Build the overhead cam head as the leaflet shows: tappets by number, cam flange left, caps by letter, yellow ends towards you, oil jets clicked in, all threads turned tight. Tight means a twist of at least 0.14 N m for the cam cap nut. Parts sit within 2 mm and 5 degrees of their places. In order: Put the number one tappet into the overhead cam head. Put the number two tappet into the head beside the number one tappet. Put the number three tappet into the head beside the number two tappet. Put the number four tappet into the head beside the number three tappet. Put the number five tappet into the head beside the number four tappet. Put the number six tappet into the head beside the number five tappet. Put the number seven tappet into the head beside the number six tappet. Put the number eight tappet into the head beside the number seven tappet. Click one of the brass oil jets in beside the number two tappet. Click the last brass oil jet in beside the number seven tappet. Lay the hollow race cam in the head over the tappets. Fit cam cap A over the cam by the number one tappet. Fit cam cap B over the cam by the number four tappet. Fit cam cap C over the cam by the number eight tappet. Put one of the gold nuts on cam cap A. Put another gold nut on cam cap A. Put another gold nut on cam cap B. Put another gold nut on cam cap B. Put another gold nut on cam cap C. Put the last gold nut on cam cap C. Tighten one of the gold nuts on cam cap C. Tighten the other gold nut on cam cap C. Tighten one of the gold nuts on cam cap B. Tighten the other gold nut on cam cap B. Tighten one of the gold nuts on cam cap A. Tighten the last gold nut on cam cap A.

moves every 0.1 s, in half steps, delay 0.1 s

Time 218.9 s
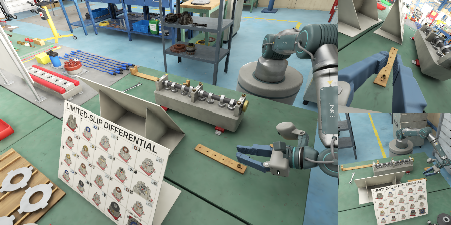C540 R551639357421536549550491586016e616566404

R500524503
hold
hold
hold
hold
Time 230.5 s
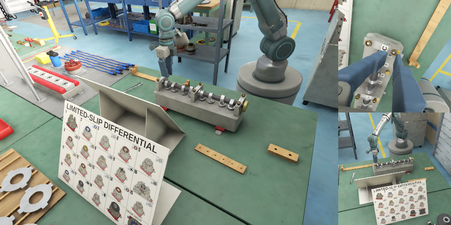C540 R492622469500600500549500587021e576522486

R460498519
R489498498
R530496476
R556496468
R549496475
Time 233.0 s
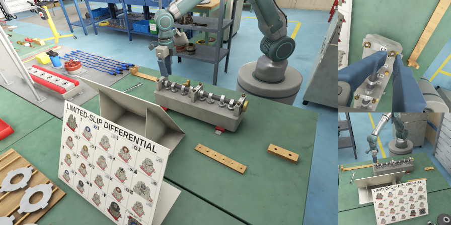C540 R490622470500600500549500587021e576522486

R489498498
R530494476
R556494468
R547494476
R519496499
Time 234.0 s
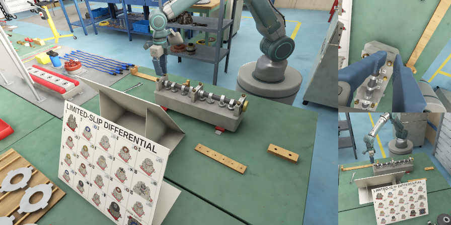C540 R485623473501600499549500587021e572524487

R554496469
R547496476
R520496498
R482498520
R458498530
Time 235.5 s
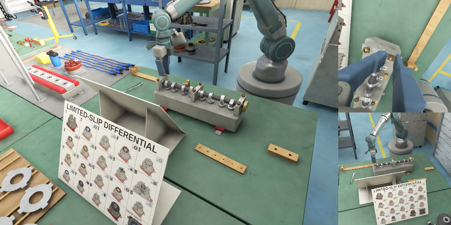C540 R487622472501600500549500587021e574523487

R527494476
R550496470
R545496478
R524496495
R507498507
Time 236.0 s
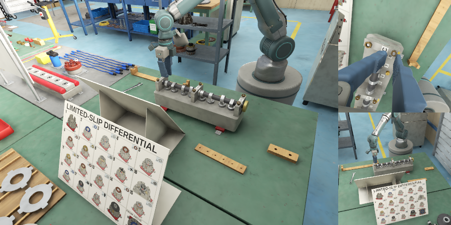C540 R492622468500600500549500587021e578521485

hold
hold
hold
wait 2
R506496501
R507496500
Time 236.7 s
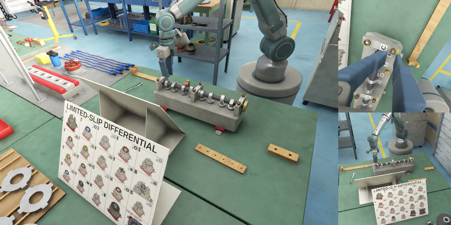C540 R493622469501600500549500587021e578520486

hold
hold
hold
R474498516
R451498528
R460500519
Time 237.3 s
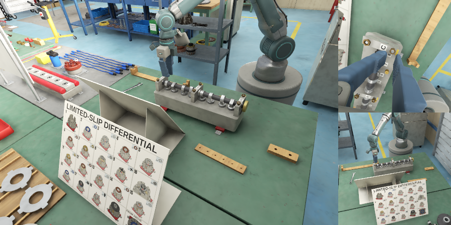C540 R491622470500600500549500587021e577521486

R490496497
R528494478
R550494470
R544496479
R520496498
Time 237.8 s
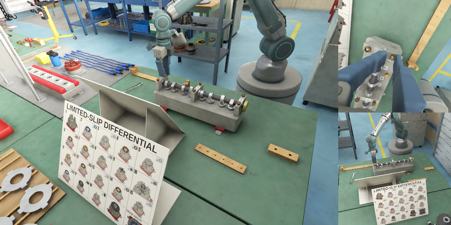C540 R492622468500600500549500587021e578520485

R494498512
R476500512500508500500
R477500499500544500500
R486498488500580500500
R487496485498598501500
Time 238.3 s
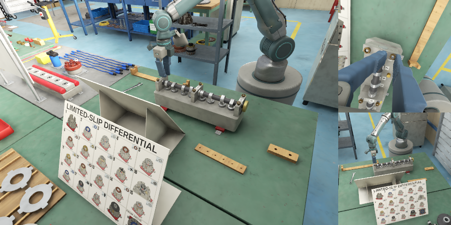C540 R489623470501600500561499580021e575522486

R481496487500602503500
R477496492500602503500
R476496497499602506500
R478496503499600506500
R479496508500600507500
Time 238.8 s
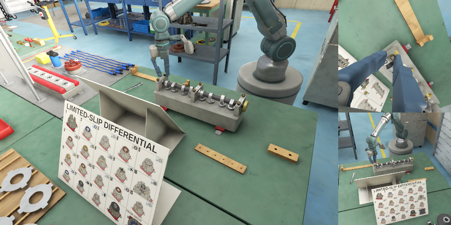C540 R489623468503600501600497497021e573524484

R478496511500602507500
R480496514500602507500
R482496516500600507500
R486496518502600506500
R488496521502602506500
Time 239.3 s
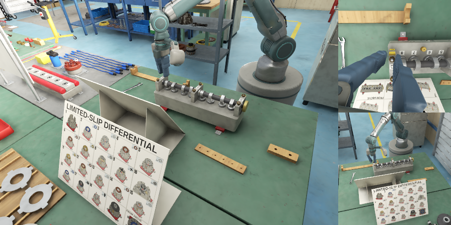C540 R488623468503600499556498417021e572524485

R492496523503596505500
R491496526503560505500
R491496526503522505500
hold
hold
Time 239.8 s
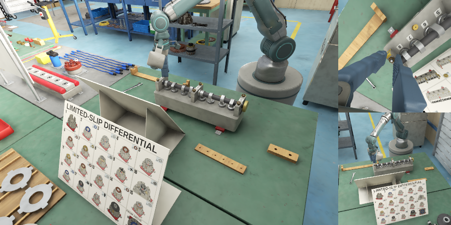C540 R488623467502600498494498400021e573523486

R493494510
R493494497505494504500
R498496494504458502500
R507496495504418502500
R512496496501400502500
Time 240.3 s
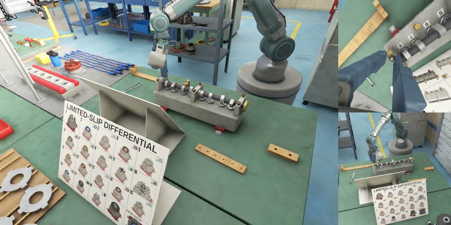C540 R487622467501600498507498400021e573524485

R514496500501398502500
R512496504501400502500
R511498505500400500500
R509498506500400500500
R509498509500400500500
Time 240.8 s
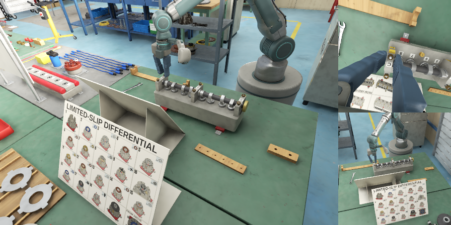C540 R489623467500600499590499456021e576522485

R509496509500398500500
R506496508501398502500
R504496509501400502500
R503496510500400500500
R500498510500400500500
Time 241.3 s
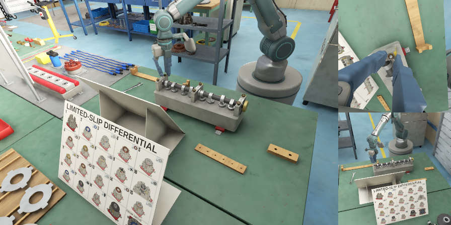C540 R490622469500600499592500540021e577521486

R499498508501406502500
R500498503501442502500
R500498497501488502500
R495498489500540500500
R491496484500582500500
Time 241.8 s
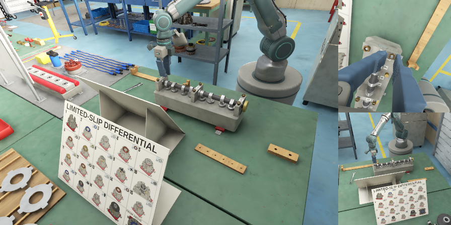C540 R490623470500600499551500586021e576522486

R485496486500600500500
R480496485498602501500
R477496489498602504500
R477496492499602506500
R478496493499602506500
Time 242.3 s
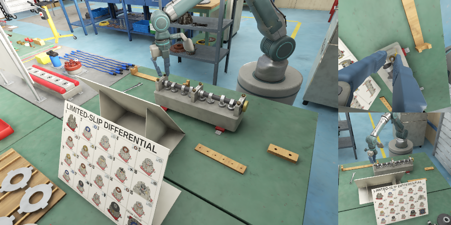C540 R489623469503600501599497517021e573524485

R478496496497602507500
R477496502499602508500
R477496506499594508500
R477496509500560507500
R479496512500522507500
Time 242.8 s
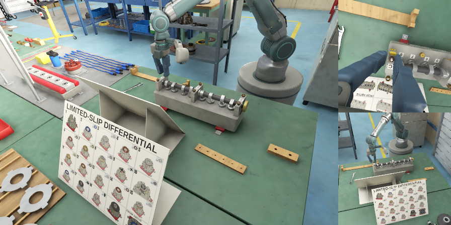C540 R489623468503600500572498431021e573524485

hold
hold
R495496503
R503494493
R505482489
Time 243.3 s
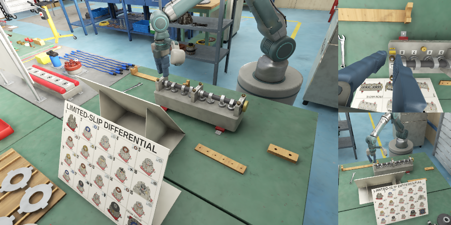C540 R488623467502600499565498424021e573524485

R502470486501498502500
R492476469501494502500
R482496451500490500500
R484514457500492500500
R491520477498496501500
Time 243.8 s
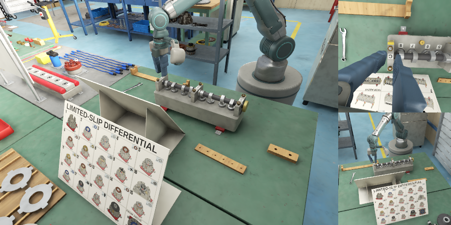C540 R486619461501600500568499427021e573525482

R495512496498498501500
R492502503
R473498483
R459498460
R472498464
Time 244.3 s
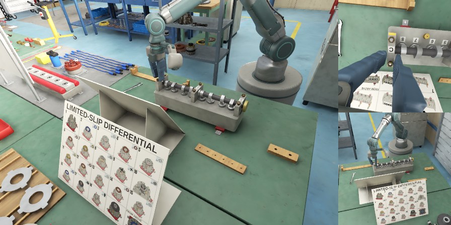C540 R482622456501600499570499428021e568529480

R502498486
R534494520
R547494542
R531496537
R503498515
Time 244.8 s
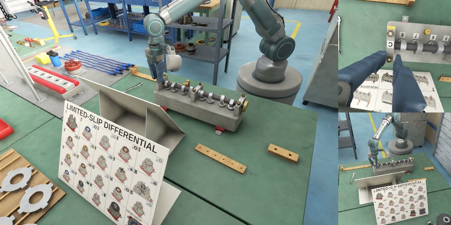C540 R483622456500600500570499428021e570527480

R472500481
R457498460
R472498464
R500498486
R534494520
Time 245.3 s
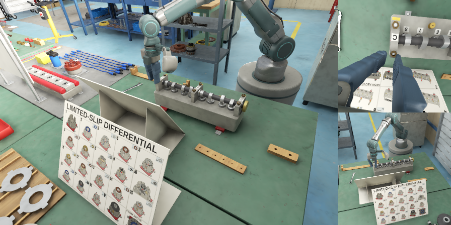C540 R477623452501600500570499428021e565532477

R549494541
R531496537
R503498515
R473500483
R459498460
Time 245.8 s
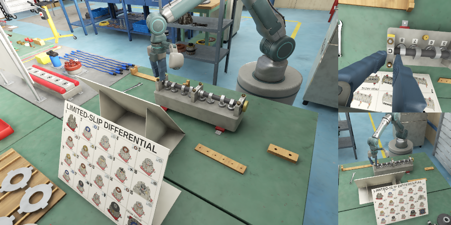C540 R483622458500600499570499428021e570527480

R471498462
R498498484
R533494518
R549494541
R532496538
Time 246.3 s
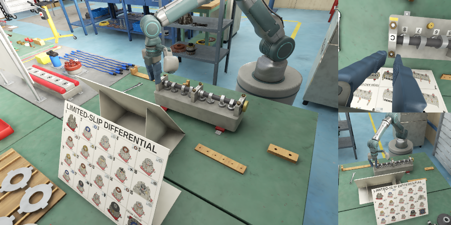C540 R480623453501600500570499428021e567530478

R502498516
R472500481
R458498459
R474498464
R501498487
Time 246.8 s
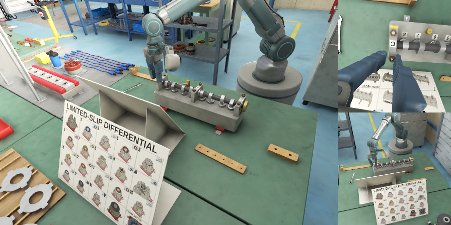C540 R479622454501600499570499428021e566531478

R533494518
R548494540
R531496537
R502498516
R473500483
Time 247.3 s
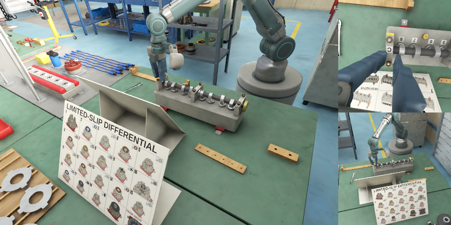C540 R484622458500600499570499428021e571526480

R459500460
R471498462
R501498484
R534494520
R549494541
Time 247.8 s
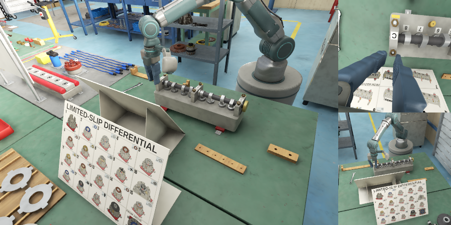C540 R478623452501600500570499428021e565532477

R531494537
R502496516
R472500481
R458500459
R472498464
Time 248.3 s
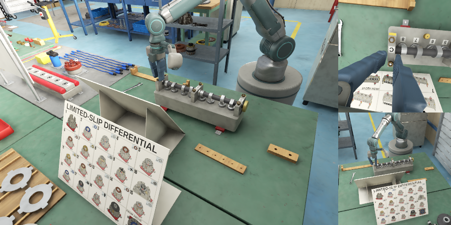C540 R482622456501600499570499428021e568528480

R502498486
R533494518
R548494540
R531496537
R502498516
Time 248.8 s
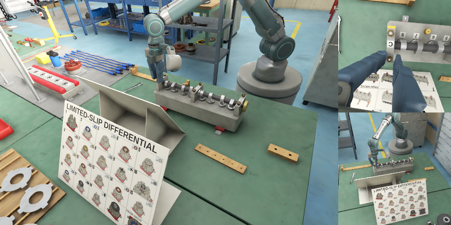C540 R483622456500600500570499428021e570527480

R473500483
R459498460
R471496462
R498498484
R532494517
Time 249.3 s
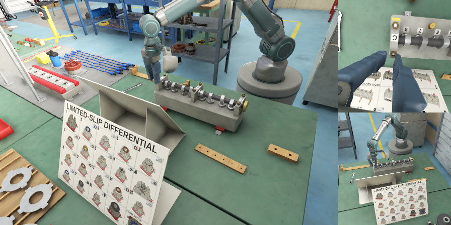C540 R477623452501600500570499428021e565532477

R545494539
R529496534
R500498514
R473500483
R461498462
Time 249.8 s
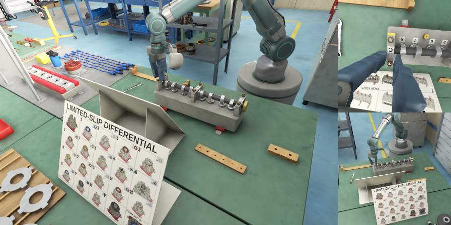C540 R483622457500600499570499428021e570527480

R473498465
R502498486
R533494518
R547494538
R529496534
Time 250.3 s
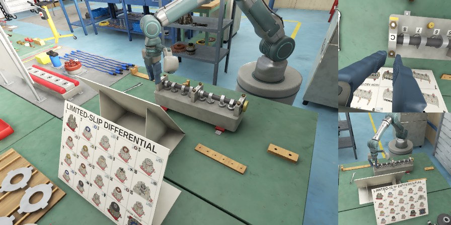C540 R480623453501600500570499428021e567530478

R500498514
R474500484
R462498463
R473498465
R497498482
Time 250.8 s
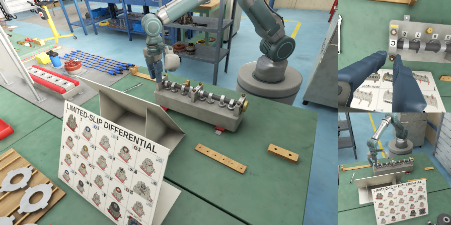C540 R478622453501600499570499428021e566531478

R508494494
hold
hold
hold
R529496526
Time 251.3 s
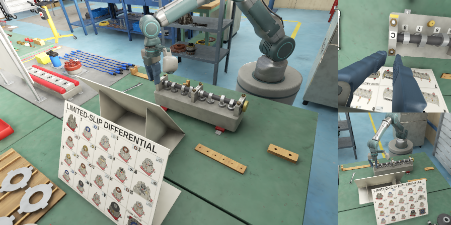C540 R478622451501600500570499428021e565532477

R548496547
R536494541
R503498515
R472500481
R457498460
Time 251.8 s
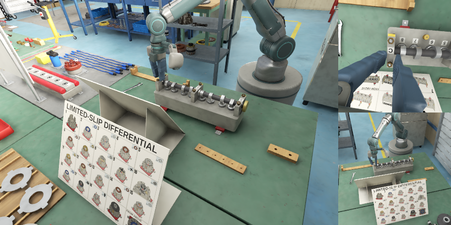C540 R483622457500600499570499428021e570527480

R474498464
R501498487
R533494518
R549494541
R531496537
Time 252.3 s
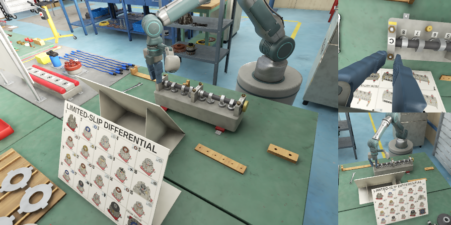C540 R482622454501600500570499428021e567530478

R502498516
R472500481
R458498459
R472498464
R500496486
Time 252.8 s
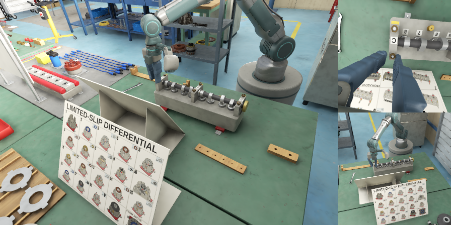C540 R477623452501600500570499428021e565532477

R534494520
R549494541
R533496536
R503498515
R473500483
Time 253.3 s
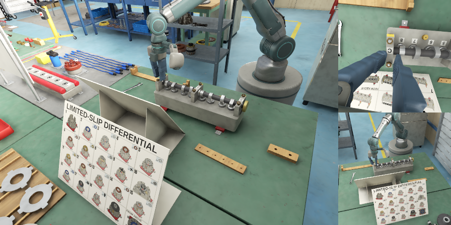C540 R484622458500600499570499428021e571526480

R457498460
R471498462
R502498486
R534494520
R549494541
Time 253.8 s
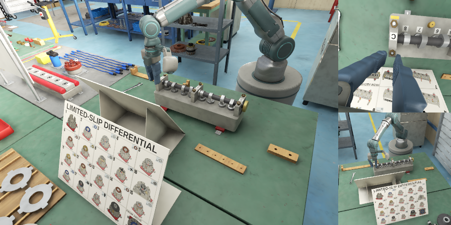C540 R479623452501600500570499428021e566532477

R531496537
R502498516
R472500481
R458498459
R469498463
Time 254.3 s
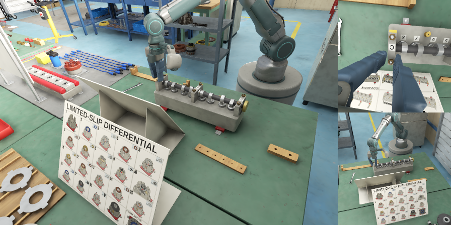C540 R479622454501600499570499428021e566531478

R501498484
R532494517
R544494538
R529496534
R502498513
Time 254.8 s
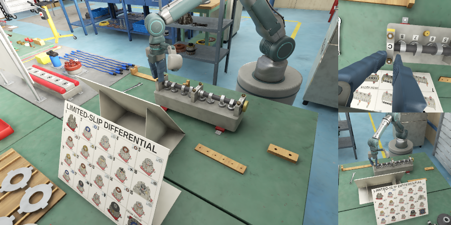C540 R483622457500600499570499428021e570527480

R474498484
R462498463
R473498465
R501498484
R532494517
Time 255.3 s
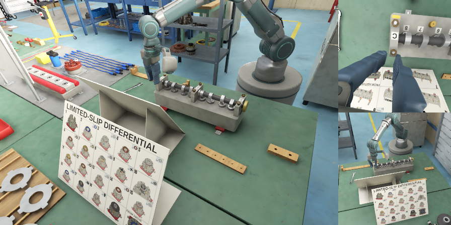C540 R477623451501600500570499428021e565532477

R545494539
R528496536
R502498516
R474500484
R461498462
